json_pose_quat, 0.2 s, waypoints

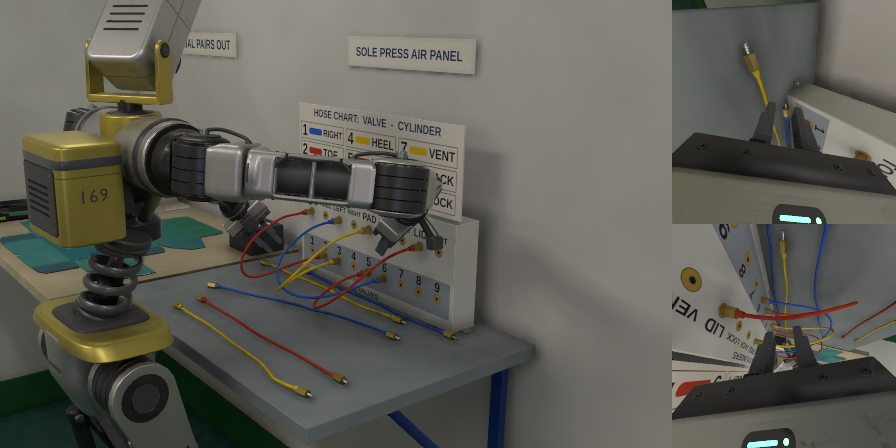R 510 -144 186, 23 67 -71, -91 -11 -39, 26. L 554 328 74, 64 -22 -74, 66 -34 67, 24. Base. Camera -528 -1244 617, 61 75 -25, 77 -63 1
{"right": {"position": [0.510, -0.144, 0.186], "rotation": [0.359, -0.735, 0.563, 0.122], "gripper": 0.026}, "left": {"position": [0.554, 0.328, 0.074], "rotation": [0.283, 0.787, 0.499, 0.228], "gripper": 0.024}, "base": [0.000, 0.000, 0.000]}

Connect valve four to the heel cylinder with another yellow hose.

{"right": {"position": [0.508, -0.163, 0.168], "rotation": [0.366, -0.696, 0.597, 0.157]}, "left": {"position": [0.555, 0.338, 0.075], "rotation": [0.225, 0.780, 0.550, 0.197]}}
